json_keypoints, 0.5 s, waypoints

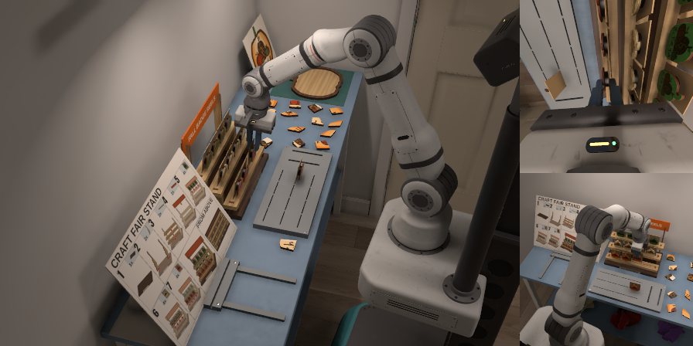R 582 -89 921, 8 0 -100, 99 13 8, 12. Camera 1 1181 2010, 31 -69 -65, -92 -40 -1
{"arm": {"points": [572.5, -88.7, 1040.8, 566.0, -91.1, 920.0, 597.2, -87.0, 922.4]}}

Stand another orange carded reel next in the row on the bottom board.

{"arm": {"points": [580.3, -87.7, 1028.8, 580.0, -89.0, 908.4, 599.7, -86.4, 910.0]}}
